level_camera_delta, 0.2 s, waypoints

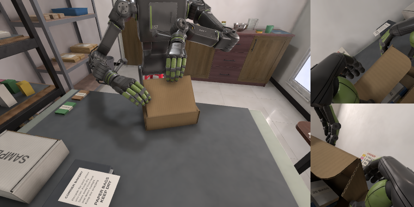R -48 323 450, 65 72 -23, 44 -60 -67, 54, tips 16 13 125, 21 82 125, 4 82 125, -12 83 121, -28 85 109. L 60 262 523, -6 95 -31, 16 31 94, 60, tips 15 -9 124, 21 -84 126, 4 -84 125, -12 -85 122, -27 -87 109. Base. Camera 437, 0 61 79, 100 1 0

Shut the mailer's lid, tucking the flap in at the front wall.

R500507500500500501503t495493499i499493499m500501500r500500500l500500500 L502528482498500500499t499500500i500500500m500500500r500500500 B500500500
